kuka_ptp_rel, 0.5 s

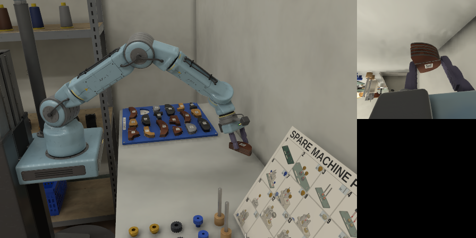R joints 22 52 18 80 -63 48 -113, 701 -197 855, 24 -36 -90, 83 55 0, 46. Torso joints 468. Base. Camera 350 -1164 1367, 13 92 -37, 99 -15 -3

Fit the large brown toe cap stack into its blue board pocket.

PTP_REL {A1 -11.29, A2 -8.09, A3 -2.02, A4 17.19, A5 -3.89, A6 0.07, A7 24.75}
GRIP(37.5)
